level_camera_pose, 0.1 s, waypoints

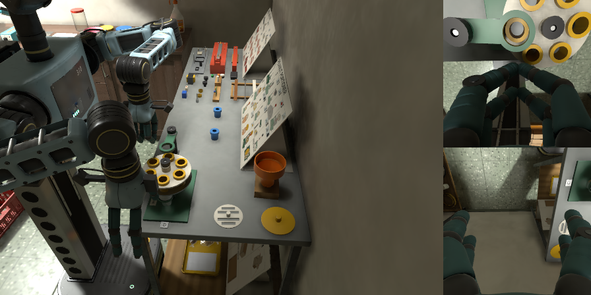R -162 484 359, 0 100 0, 6 0 100, 112, tips 19 -66 131, 19 66 131, -19 66 131, -19 -66 131. L -222 556 712, 0 100 1, -10 1 -100, 0, tips 18 8 130, 19 -5 131, -19 -6 131, -19 7 131. Base. Camera 1631, 0 64 77, 100 0 0
R459621340500600500506500600112t500500500i500500500m500500500r500500500 L444639428500600501490501400000t500500500i500500500m500500500r500500500 B500500500

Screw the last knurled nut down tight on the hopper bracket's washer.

L444644428500600501492501400000t500497499i500506498m500506497r500494498 B500499500
